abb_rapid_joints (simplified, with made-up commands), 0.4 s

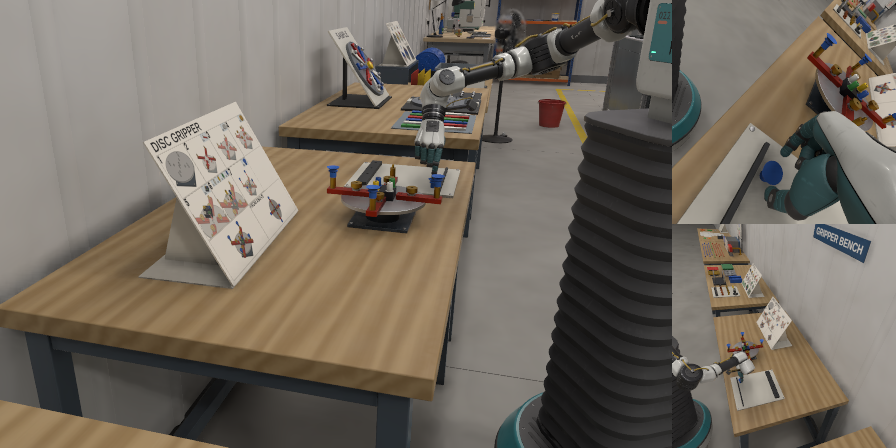R joints -12 68 94 103 -63 -71, 339 -449 874, -1 1 -100, 45 89 0, 24, tips 15 20 124, 15 74 125, 7 44 74, -10 41 66, -22 39 59. Torso joints 412. Base. Camera 1010 991 1327, -25 -90 -36, -97 26 1
MoveAbsJ [-12.4,67.9,94.2,102.6,-63.0,-71.0], v10, fine, tool0;
g_MoveTo 23.9;
Set_thumb [14.8,19.9,124.4];
Set_index [15.0,74.1,125.3];
Set_middle [6.6,43.6,73.9];
Set_ring [-10.0,40.5,65.6];
Set_little [-21.7,39.2,59.0];
Set_torso [412.0];
Set_base [0.0,0.0,0.0];

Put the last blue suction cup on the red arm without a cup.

MoveAbsJ [-9.7,62.6,91.7,97.5,-65.8,-72.0], v60, fine, tool0;
g_MoveTo 24.3;
Set_thumb [14.6,19.2,124.3];
Set_index [15.2,74.7,125.4];
Set_middle [6.6,43.6,74.0];
Set_ring [-10.1,40.3,66.0];
Set_little [-21.4,39.3,59.1];
